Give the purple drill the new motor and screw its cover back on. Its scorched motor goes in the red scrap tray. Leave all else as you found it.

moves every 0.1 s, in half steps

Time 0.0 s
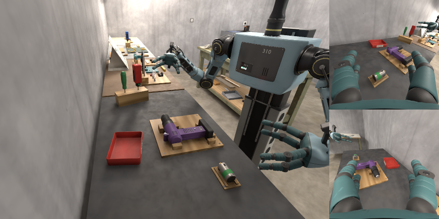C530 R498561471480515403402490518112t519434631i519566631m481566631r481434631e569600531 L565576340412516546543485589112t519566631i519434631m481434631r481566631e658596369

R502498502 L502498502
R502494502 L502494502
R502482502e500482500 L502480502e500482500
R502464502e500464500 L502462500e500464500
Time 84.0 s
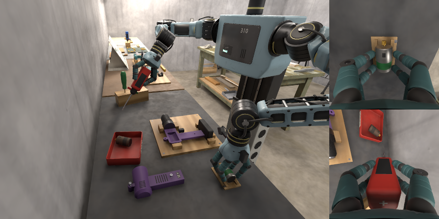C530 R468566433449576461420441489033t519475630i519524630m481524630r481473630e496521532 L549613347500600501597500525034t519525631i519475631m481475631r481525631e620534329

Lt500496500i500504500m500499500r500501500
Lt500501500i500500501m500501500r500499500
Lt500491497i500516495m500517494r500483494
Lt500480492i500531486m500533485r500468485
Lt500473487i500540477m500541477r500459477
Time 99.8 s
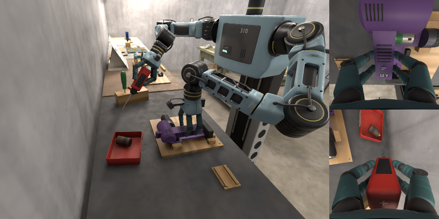C530 R468566434449577461420441489033t519475630i519524630m481524630r481473630e496521532 L520596385499600499474500597033t519525630i519475631m481475631r481525631e584557344

L548508589e491516518
L536516565
L520516535
hold
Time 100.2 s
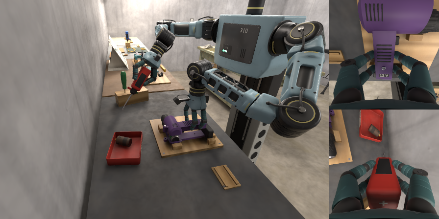C530 R468566434449576461420441489033t519475630i519524630m481524630r481473630e496521532 L526598396500600500474500597033t519525630i519475631m481475631r481525631e583560347

Lt500475490i500540478
hold
L502498502
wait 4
L502502500
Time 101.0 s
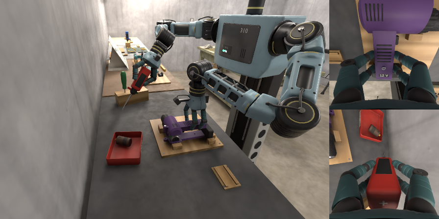C530 R468566434449576461420441489033t519475630i519524630m481524630r481473630e496521532 L526598396500600500474500597033t519525630i519475631m481475631r481525631e583560347

L504506499
L504510499498502502500
L504512501
L504512501
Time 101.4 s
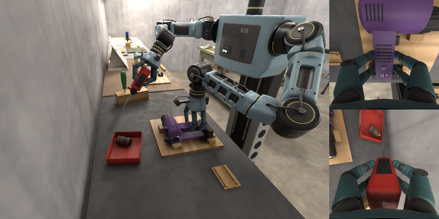C530 R468566434449576461420441489033t519475630i519524630m481524630r481473630e496521532 L526600396499600500475500597033t519525630i519475631m481475631r481525631e583561347

L504512501
L504512501
L505512503
L502512502
